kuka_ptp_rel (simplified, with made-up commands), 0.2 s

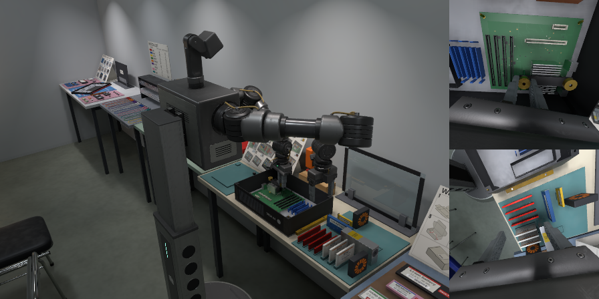R joints 96 59 -116 130 -72 -11 -105, 372 -367 232, 0 0 -100, 99 -11 0, 80. L joints 79 -8 -123 74 -57 -3 -14, 472 -8 85, 0 0 -100, 15 99 0, 22. Torso joints 879. Base. Camera -601 -1277 1054, 46 78 -42, 84 -53 -7

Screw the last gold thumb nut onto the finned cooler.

R: PTP_REL {A1 0.29, A2 0.07, A3 0.08, A4 0.12, A5 -0.19, A6 0.29, A7 0.09}
L: PTP_REL {A1 0.35, A2 -0.30, A3 -0.24, A4 -0.23, A5 0.04, A6 0.85, A7 -25.53}
L: GRIP(12.5)
SET_torso({t1 -2.0})
